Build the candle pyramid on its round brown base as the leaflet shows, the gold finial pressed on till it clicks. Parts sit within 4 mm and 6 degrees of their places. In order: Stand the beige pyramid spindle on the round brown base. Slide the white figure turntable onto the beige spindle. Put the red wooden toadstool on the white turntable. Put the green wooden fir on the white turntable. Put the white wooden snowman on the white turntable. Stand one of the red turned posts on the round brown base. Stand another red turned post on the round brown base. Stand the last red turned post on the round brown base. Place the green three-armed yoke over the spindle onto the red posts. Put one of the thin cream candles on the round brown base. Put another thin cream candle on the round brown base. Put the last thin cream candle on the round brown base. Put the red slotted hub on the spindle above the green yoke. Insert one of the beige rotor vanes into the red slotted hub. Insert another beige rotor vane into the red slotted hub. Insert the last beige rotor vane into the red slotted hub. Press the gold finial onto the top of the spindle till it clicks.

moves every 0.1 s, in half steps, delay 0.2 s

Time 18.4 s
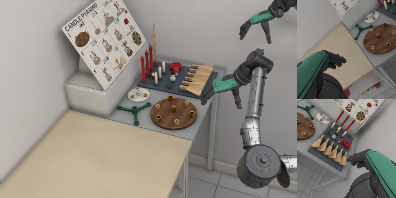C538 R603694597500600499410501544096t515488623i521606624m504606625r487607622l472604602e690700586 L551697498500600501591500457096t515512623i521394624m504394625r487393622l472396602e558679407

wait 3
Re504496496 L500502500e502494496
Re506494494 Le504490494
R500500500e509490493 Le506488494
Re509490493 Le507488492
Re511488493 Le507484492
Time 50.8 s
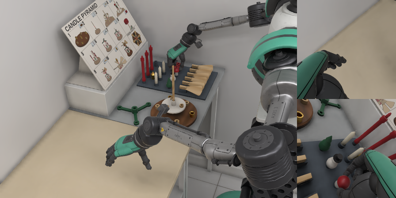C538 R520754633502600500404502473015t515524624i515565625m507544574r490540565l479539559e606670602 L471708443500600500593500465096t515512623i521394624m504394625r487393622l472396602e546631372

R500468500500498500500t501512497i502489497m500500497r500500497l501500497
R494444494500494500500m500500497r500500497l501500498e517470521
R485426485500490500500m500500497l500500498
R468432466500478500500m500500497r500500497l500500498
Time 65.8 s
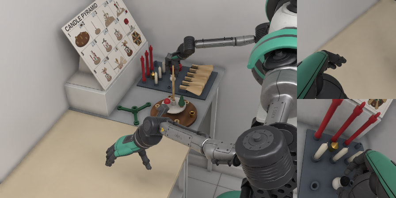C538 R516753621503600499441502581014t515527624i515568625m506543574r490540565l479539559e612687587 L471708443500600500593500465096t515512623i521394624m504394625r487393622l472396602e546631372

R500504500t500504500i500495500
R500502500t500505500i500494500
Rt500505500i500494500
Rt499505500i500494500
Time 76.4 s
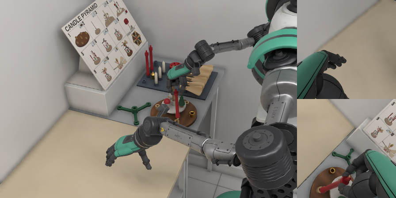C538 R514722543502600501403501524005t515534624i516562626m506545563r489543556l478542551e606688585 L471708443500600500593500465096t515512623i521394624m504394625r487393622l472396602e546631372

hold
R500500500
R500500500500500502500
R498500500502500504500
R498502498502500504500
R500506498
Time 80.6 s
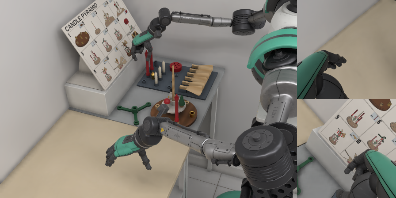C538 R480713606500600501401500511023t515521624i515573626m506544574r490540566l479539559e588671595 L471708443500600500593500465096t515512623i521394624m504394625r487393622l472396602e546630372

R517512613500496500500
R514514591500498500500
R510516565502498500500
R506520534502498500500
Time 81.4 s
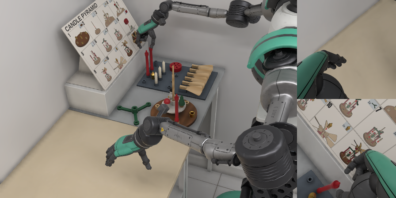C538 R484720634501600500400501506023t515521624i515573626m506544574r490540566l479539559e583665597 L471708443500600500594500465096t515512623i521394624m504394625r487393622l472396602e546630373

hold
R500514498500500498500t500502500i500498499
R500528496t500504500i500494499m500500499r500500499
R500534496t500501500i500498500m499500500r501500500
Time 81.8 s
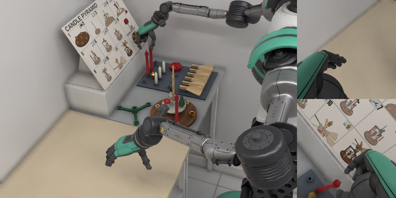C538 R485722634501600501400501506023t515521624i515573626m506544574r490540566l479539559e582665596 L471708443500600500593500465096t515512623i521394624m504394625r487393622l472396602e546630373

R500532498t500503500i500496500m500500499r500500499
R500520500t500501500i500499500m500500501r500500501
R500508500500500500500t500504500i500495500r499500500
R500504500t500504500i500496500
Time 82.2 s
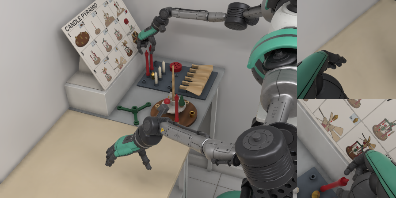C538 R485728633502600501400502506017t515524624i515569625m506543574r490540566l479539559e581666595 L471708443500600500593500465096t515512623i521394624m504394625r487393622l472396602e546630373

R500504500t500504500i500496500
Rt500504500i500495500
Rt500504500
Rt499504500i500495500
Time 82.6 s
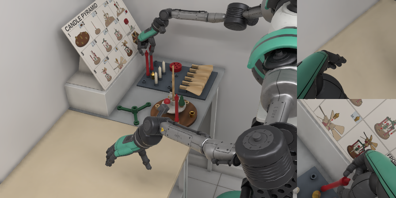C538 R485729633502600500400502506011t515528624i515564625m506543575r490540566l479539559e580666594 L471708443500600500593500465096t515512623i521394624m504394625r487393622l472396602e546630373

Rt499504500i500495500r501500500
Rt500501500i500498500
Rt501505498i501494498m500500498r500500499
Rt502510497i502490496m500500497r500500497l500500498
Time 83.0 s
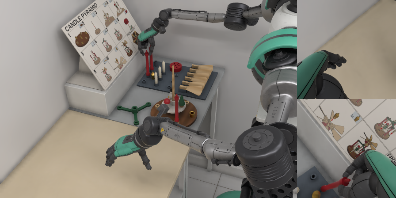C538 R485729633502600501400502506007t515531625i515561626m506543575r490540566l479539559e580666594 L471708443500600500593500465096t515512623i521394624m504394625r487393622l472396602e546630373

R500488500t502512496i502489496
R500474498t501512497m500500497r500500497l501500497
R499464490m500500497r500500497
R496464476m500500497r500500497l501501497
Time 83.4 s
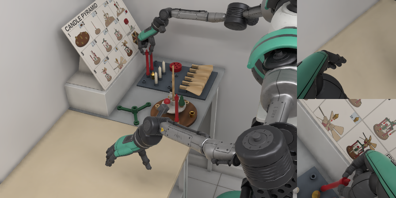C538 R484726633502600501400502506006t515531624i516560625m506544572r490540563l479539557e581666595 L471708443500600500593500465096t515512623i521394624m504394625r487393622l472396602e546630373

R489474451m500500497r500500497
R485486425
R482494403m500500497r500501497l500500498e516518495
R483494389
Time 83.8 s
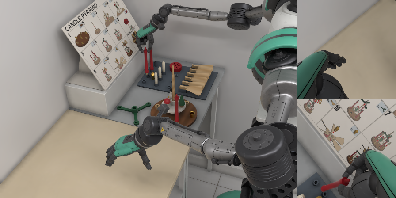C538 R482721623502600501400501507006t515531624i516560625m506544568r490540560l479540554e585668596 L471708443500600500594500465096t515512623i521394624m504394625r487393622l472396602e546630373

R494492381498500500500m500500497l500501498
R508494382m500500497r499501498l500501499
R526494387
R539494390
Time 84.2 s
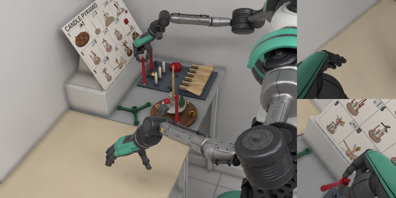C538 R481719599501600501400501507006t515532624i516560625m507544565r490541557l479540552e589673594 L471708443500600500593500465096t515512623i521394624m504394625r487393622l472396602e546630373

R549496397t502512497m500501499r500501499l500501499
R550496409
R543500429
R529506450
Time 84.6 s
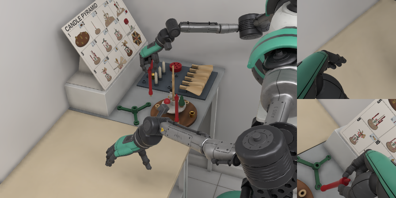C538 R490718576501600501400501507006t515532624i516560625m507545563r490542556l478541551e597678593 L471708443500600500593500465096t515512623i521394624m504394625r487393622l472396602e546630373

R516516473
R505522490
R500516498
hold
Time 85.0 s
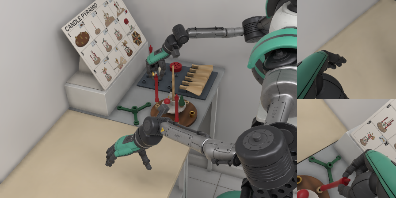C538 R494721569501600501400501507006t516532624i516560625m507545563r490542556l478541551e600681591 L471708443500600500593500465096t515512623i521394624m504394625r487393622l472396602e546630373

hold
hold
R502500502
R502504504
R502508504
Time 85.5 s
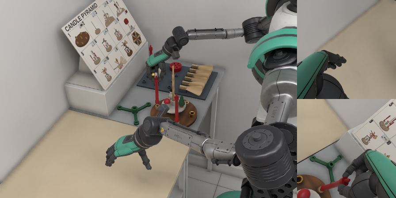C538 R495722569501600501400501507006t516532624i516560625m507545563r490542556l478541551e600681591 L471708443500600500593500465096t515512623i521394624m504394625r487393622l472396602e546630373

R502510502
R500512500
R498512498
R498510498502500498500
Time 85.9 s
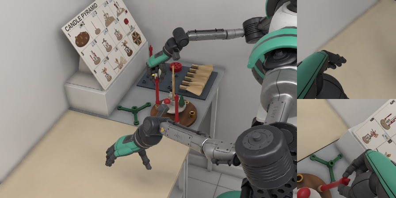C538 R495724570501600501400501507006t516532624i516560625m507545563r490542556l478541551e600681591 L471708443500600500593500465096t515512623i521394624m504394625r487393622l472396602e546630373

R498510498
R498510500
R500508500
hold
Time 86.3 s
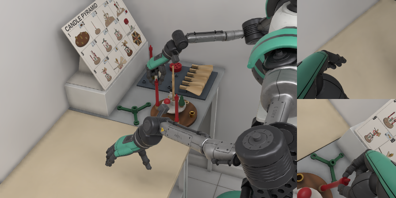C538 R494726569502600502400502507006t516532624i516560625m507545563r490542556l478541551e600682590 L471708443500600500594500465096t515512623i521394624m504394625r487393622l472396602e546630373

hold
Rt501506498i501494498
R500500500t500501500i500499500
Rt500499500i500501500
R500498500t500498500i500501500
Rt500498500i500502500
Rt500497500i500503500
Rt500495500i499506500m500500502r500498502l500499502
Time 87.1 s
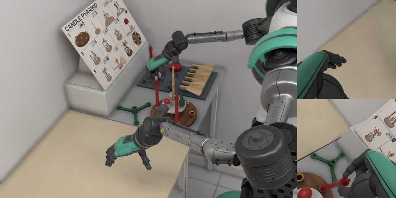C538 R494726569502600502400502507010t515529624i516563625m507545563r490542556l478541551e600682590 L471708443500600500593500465096t515512623i521394624m504394625r487393622l472396602e546630373

R500496500m500500504r500498506l500498505
R500486500m500499504
R500472502i500502500m500499507
R500456504t500496500i500504500m500500504r500500502l501500502
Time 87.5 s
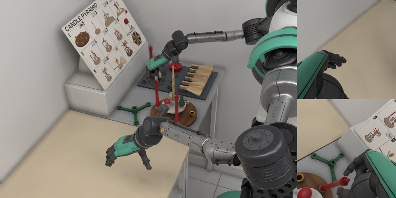C538 R494725569502600502400502507017t515525624i515568625m507545566r490540561l478540555e599682590 L471708443500600500593500465096t515512623i521394624m504394625r487393622l472396602e546630373

R499450510i500504500m499501504r500500502
R498464530500504500500m500500502r500500502l500500502
R496482556500508500500m500500502r500500502l500500502
R494494584500512500500m500500502r500500502
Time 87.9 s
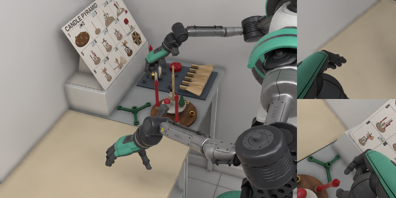C538 R494716574502600502400502509022t515521624i515573625m506544572r490540564l478539557e599679592 L471708443500600500593500465096t515512623i521394624m504394625r487393622l472396602e546630373

R493500604500514500500m500500502r500500502l500500502
R494502616500514500500e506476524
R494500618500514502500
R492498618500516502500l501500500
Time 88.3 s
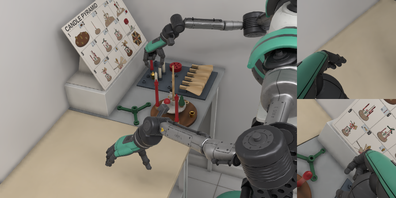C538 R493716594503600501402502518023t515521624i515573625m506544574r490540566l478539559e600675597 L471708443500600500593500465096t515512623i521394624m504394625r487393622l472396602e546630373

R492500618500516500500
R492500618500516500500
R492500616502516502500
R492500614502516502500
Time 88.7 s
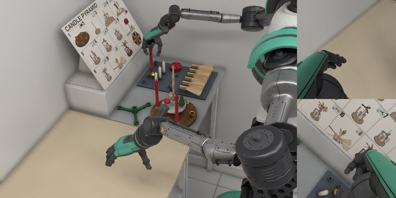C538 R491716620503600500404502529023t515521624i515573625m507544574r490540566l479539559e597671599 L471708443500600500594500465096t515512623i521394624m504394625r487393622l472396602e546630372

R493502606502514502500
R495504582502510500500
R496508558502508500500
R498516530
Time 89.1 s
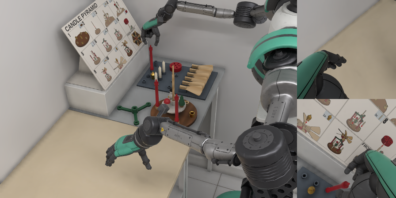C538 R490717642502600500408502538023t515521624i515573625m507544574r490540566l479539559e589666599 L471708443500600500594500465096t515512623i521394624m504394625r487393622l472396602e546630372

R499522510
R500516502
hold
hold
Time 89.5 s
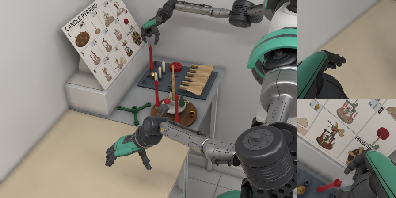C538 R490721646502600500408502540023t515521624i515573625m507544574r490540566l479539559e586665598 L471708443500600500594500465096t515512623i521394624m504394625r487393622l472396602e546630372

hold
R498512500t500503500i500497500
R498526500500502500500t501508499i501492499m500500498r500500498l500500499
R498532500t500503500i500497500m500499500r499500500l500499500
R500530500t500501500i500498500m500500501r500500501
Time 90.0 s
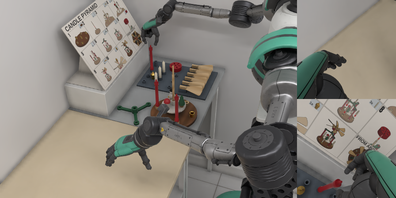C538 R490723646502600500408502540021t515522624i515572625m507544574r490540566l479539559e585666597 L471708443500600500594500465096t515512623i521394624m504394625r487393622l472396602e546630372

R500520498r500500501l500500501
R500510500t500504499i500495499m500500499r500500499l500501499
R500504500t500501500i500498500m499500500r500501500l500501500
R500502500t500504500i500496500r500500501
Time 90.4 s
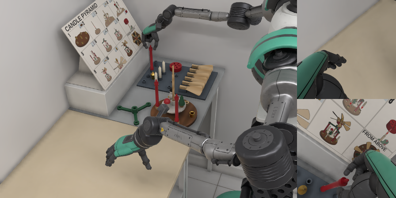C538 R490728645502600500409502541016t516525624i515568625m507544574r490540566l479539560e584667596 L471708443500600500593500465096t515512623i521394624m504394625r487393622l472396602e546630373

Ri500497501m500500501r500500501
Rt499504500i500496500
R500500500t499504500i500495500
Ri500494500
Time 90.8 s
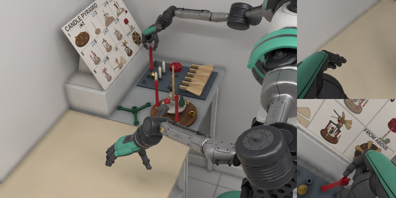C538 R490729645502600500409502541009t516529624i516563626m506543574r490540566l478540559e584667596 L471708443500600500593500465096t515512623i521394624m504394625r487393622l472396602e546630372

Rt500499500i500498500
Rt501504499i501496498m500500499r500500499
R500498500t501509498i501492497m500500497r500500497l500500498
R500486500t501511497i501491497l501500497
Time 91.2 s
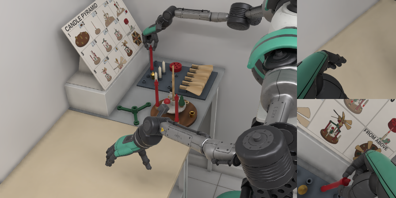C538 R490729645502600500409502541008t515530624i516561626m506543574r490540566l478540559e584667596 L471708443500600500593500465096t515512623i521394624m504394625r487393622l472396602e546630372

R502468498t501511497i501491497m500500497r500500497
R511446491t501511497i502490497m500500497r500500497l501501498
R523430480m500500497r500500497l501500498
R547438457500500502500t501511497i502489497m500500497r500500497l500500498
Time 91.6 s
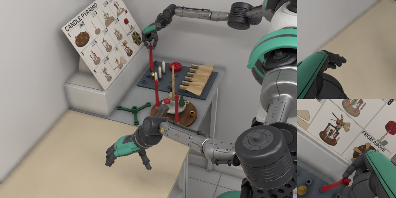C538 R490724645502600500409502541005t515532624i516560625m507544571r490540563l479540557e587667598 L471708443500600500593500465096t515512623i521394624m504394625r487393622l472396602e546630373

R567454434m500500497r500500497l500500498e604504531
R582464419m500500497l500500498
R586468410m500500497r500501497l500501498
R581474399
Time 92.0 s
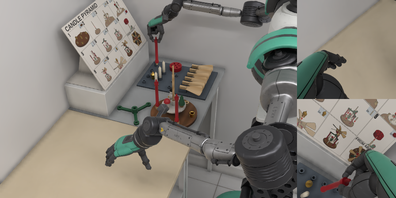C538 R503711633500600502409499541005t515532624i516560626m507544567r490540559l479540554e608667604 L471708443500600500593500465096t515512623i521394624m504394625r487393622l472396602e546630373

R573482393m500501497l500501498
R562494386
R550504379496498496500r500501499l500501499
R540512376
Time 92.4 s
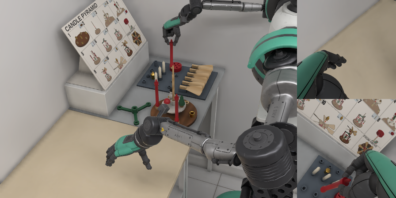C538 R517706614499600502409498541006t515532624i516560626m507544564r490541557l478541552e626662607 L471708443500600500593500465096t515512623i521394624m504394625r487393622l472396602e546630373

R532518376
R524526383r499502499
R519530399
R513540429
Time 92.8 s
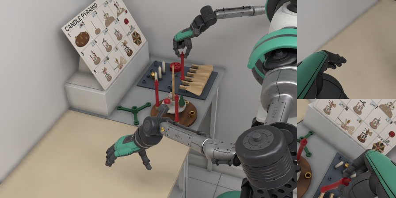C538 R526710584501600501409500541006t515532624i516560626m507545563r490542556l478542551e628668603 L471708443500600500594500465096t515512623i521394624m504394625r487393622l472396602e546630373

R509548460
R503544484498500500500
R502536496
R500520498
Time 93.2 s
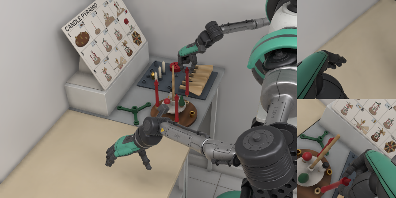C538 R528718574501600501409500541006t515532624i516560626m507545563r490543556l478542551e628674599 L471708443500600500593500465096t515512623i521394624m504394625r487393622l472396602e546630373

hold
R500500500
hold
hold
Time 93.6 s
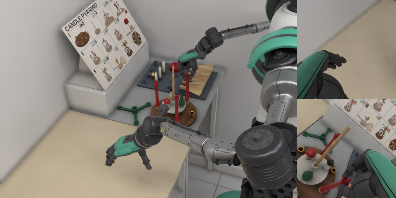C538 R528722573501600501409501541006t515532624i516560626m507545563r490543556l478542551e629675598 L471708443500600500593500465096t515512623i521394624m504394625r487393622l472396602e546630373

R498500504
R496500506
R496504504502500500500
R500508500t502511497
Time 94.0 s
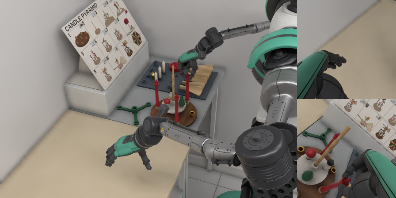C538 R528722574501600501409501541006t515532624i516560626m507545563r490543556l478542551e628675598 L471708443500600500593500465096t515512623i521394624m504394625r487393622l472396602e546630373

R502510496
R502510496502500500500
R500512498
R500512498502500502500
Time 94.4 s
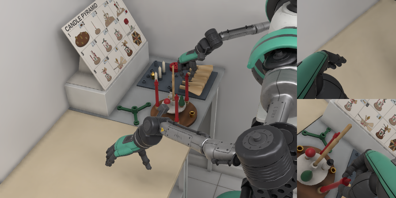C538 R527724574501600502409500541006t515532624i516560626m507545563r490543556l478542551e628676597 L471708443500600500594500465096t515512623i521394624m504394625r487393622l472396602e546630373

R500510498
R500508498
hold
hold
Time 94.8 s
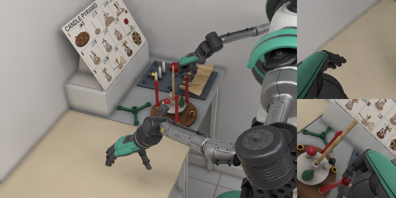C538 R527726574500600503409499541006t515532624i516560626m507545563r490543556l478542551e629677596 L471708443500600500593500465096t515512623i521394624m504394625r487393622l472396602e546630373

hold
Rt501506498i500495498
R500500502t500499500i500499500
Ri500501500
R500498500t500498500i500502500
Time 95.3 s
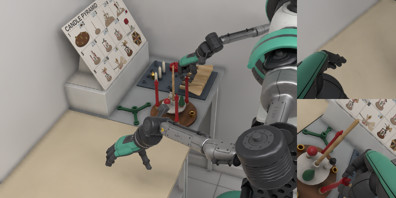C538 R527727573500600503409499541006t515532624i516560625m507545563r490543556l478542551e629677596 L471708443500600500593500465096t515512623i521394624m504394625r487393622l472396602e546630373

Rt500498500i500502500
Rt500497500i500503500
R500498500t500495500i500507500m500499504r500498504l501498502
R500496500i499507500r500499503l500499503
R500484500i499505500m500499508r500498507l501498505
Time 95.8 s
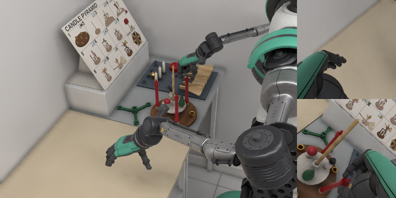C538 R527726573500600503409499541011t515528624i516563626m507545563r490543556l478542551e629677596 L471708443500600500593500465096t515512623i521394624m504394625r487393622l472396602e546630373

R500472500m500499507l500499504
R498458502m499500506r500500504
R491452507t500498500i500502500m499500502r500500502l500500502e487486515
R477470518496498500500t500493500i500506499m500501502r500500502
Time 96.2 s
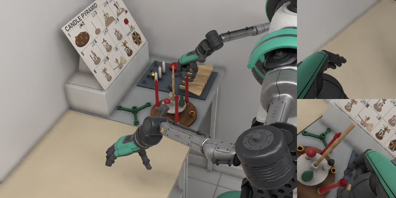C538 R527722573500600503409499541017t515525624i515570626m507543571r490541563l478540556e628675598 L471708443500600500593500465096t515512623i521394624m504394625r487393622l472396602e546630373

R458494533492496501500l501500502
R435510550488494505500i500504500r500500502
R418522563486494505500
R406530562482494507500r500499501
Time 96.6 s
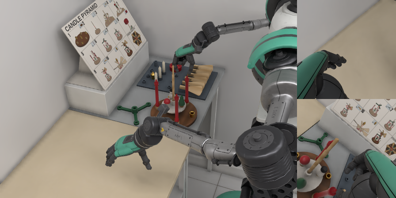C538 R518718580499600497408500538027t515518624i515575625m507544574r490541565l479540559e623675599 L471708443500600500593500465096t515512623i521394624m504394625r487393622l472396602e546630373

R400538553481492509500
R400552527481492509500l500499501
R402562497482492507500
R412568468484492507500
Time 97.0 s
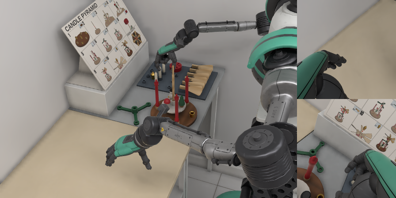C538 R500725590496599485406501534028t515518624i515576625m507544574r490540566l479540559e608679595 L471708443500600500594500465096t515512623i521394624m504394625r487393622l472396602e546630373

R421572449485494507500
R428574437485494507500
R432570433488494505500
R442562442490496503500
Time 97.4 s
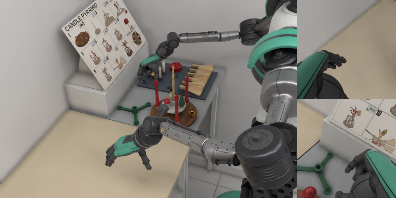C538 R481740582494596471404502528028t515518624i515576625m507544574r490540566l478539560e590683584 L471708443500600500594500465096t515512623i521394624m504394625r487393622l472396602e546630373

R453554453492496503500
R472542472496498504500
R489532487498500502500
R498518496
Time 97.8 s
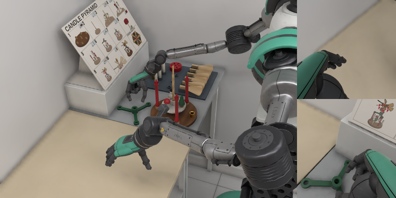C538 R470753569493593463403502523028t515517624i515576625m507544574r490540566l478539560e576682573 L471708443500600500594500465096t515512623i521394624m504394625r487393622l472396602e546630373

hold
hold
hold
R500508500
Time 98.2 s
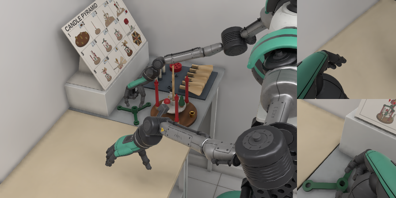C538 R469756568493592463403502523028t515517624i515576625m507544574r490540566l478539560e574681571 L471708443500600500593500465096t515512623i521394624m504394625r487393622l472396602e546630373

R500516500
R498518500
R498516500t500503500i500497500
R500512500t500505500i500495500
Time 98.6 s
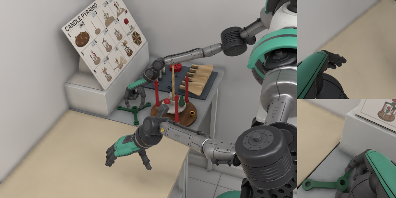C538 R469758568493592463403502523028t515517624i515576625m507544574r490540566l478539560e573681570 L471708443500600500593500465096t515512623i521394624m504394625r487393622l472396602e546630373

Ri500495500
R500504500t500504500i500495500
R500504500t500503500i500495500
Rt500503500i500495500
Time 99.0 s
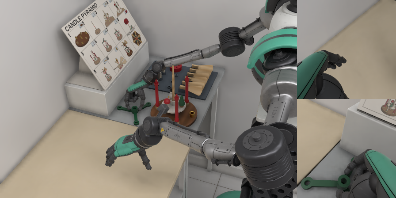C538 R469760568493592463403502523021t515522624i515571626m507544574r490540566l478539560e571680569 L471708443500600500593500465096t515512623i521394624m504394625r487393622l472396602e546630373

R500500502t500503500i500495500
Rt500504500i500495500
R500500500t500504500i500494500
Rt500501500i500497499
